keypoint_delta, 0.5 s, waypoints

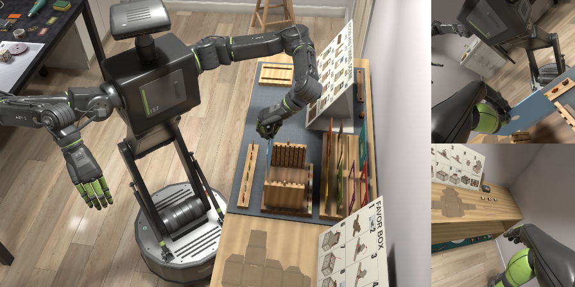R -387 949 720, 0 100 0, 54 0 -84, 96, tips 15 -12 123, 21 106 124, 4 106 125, -13 107 122, -28 104 102. L 104 1044 976, -2 99 -13, 99 0 -17, 0, tips 15 -41 124, 23 -54 126, 7 -54 125, -10 -42 59, -22 -40 54. Base. Camera 1332, -5 74 67, 100 7 0

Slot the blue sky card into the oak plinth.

R500500500 L497507500501499497501499497t501494498i499503499m500503499r500500500l500500500
